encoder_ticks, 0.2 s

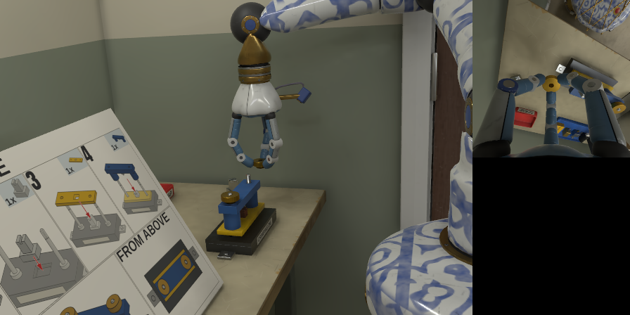R joints 81 62 84 100 -63 80 -70, 459 -240 103, 0 0 -100, 10 100 0, 23, tips 0 -20 146, 17 10 146, -17 10 145. Torso joints 504. Base. Camera 153 714 408, 33 -90 -29, -94 -33 -7
2974,2756,2998,3190,1328,2955,1256,23,0,-20,146,17,10,146,-17,10,145,504,0,0,2048

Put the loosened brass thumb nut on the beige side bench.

2974,2749,2941,3178,1334,2907,1485,9,0,-4,138,-2,-2,134,2,0,134,505,0,0,2048
